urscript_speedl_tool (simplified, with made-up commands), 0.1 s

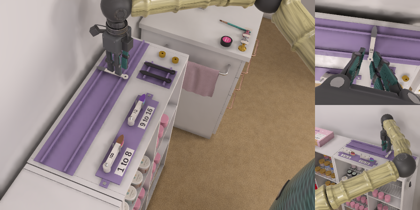R -62 792 757, 1 100 -1, 51 1 86, 24. Camera 862, 7 79 60, 100 -9 0

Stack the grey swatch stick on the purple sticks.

speedl(in_tool([0.037, 0.030, 0.093, 0.01, 0.03, -0.39]), a=5)
rq_move(199)
